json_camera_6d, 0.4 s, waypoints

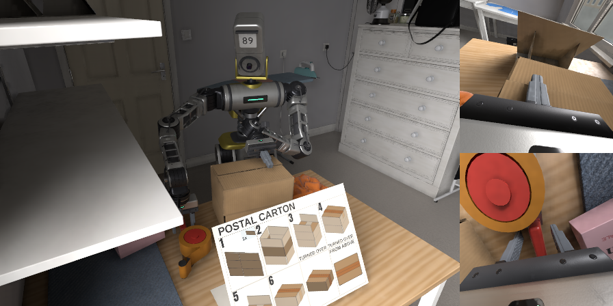R -166 266 1055, 2 89 45, -95 16 -27, 56. L 148 42 1101, 29 68 -67, -95 12 -29, 0. Base. Camera 1495, -2 -90 -44
{"right": {"position": [-0.166, 0.266, 1.055], "rotation": [0.313, 0.418, -0.853, -0.950, 0.158, -0.271], "gripper": 0.056}, "left": {"position": [0.148, 0.042, 1.101], "rotation": [0.113, -0.725, -0.679, -0.950, 0.122, -0.289], "gripper": 0.000}, "base": [0.000, 0.000, 0.000]}

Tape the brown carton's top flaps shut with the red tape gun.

{"right": {"position": [-0.166, 0.281, 1.063], "rotation": [0.313, 0.416, -0.854, -0.950, 0.157, -0.272], "gripper": 0.056}, "left": {"position": [0.148, 0.044, 1.102], "rotation": [0.115, -0.719, -0.686, -0.950, 0.123, -0.288], "gripper": 0.000}, "base": [0.000, 0.000, 0.000]}
